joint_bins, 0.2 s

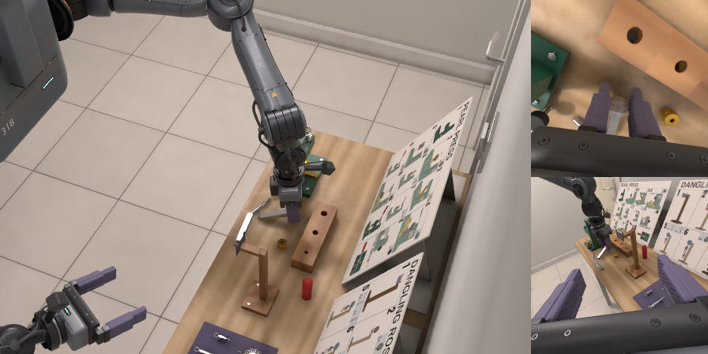R joints -45 73 22 127 -15 26 -125, 409 -244 1057, 49 85 -21, 86 -50 0, 94. L joints 87 25 -120 75 -58 0 -18, 570 211 833, 10 4 -99, 34 -94 0, 27. Torso joints 446. Base. Camera 886 -755 2114, -25 61 -75, 93 37 0

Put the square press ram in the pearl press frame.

128 128 129 129 127 128 129 255 138 137 121 163 137 86 149 1 127 128 128 128
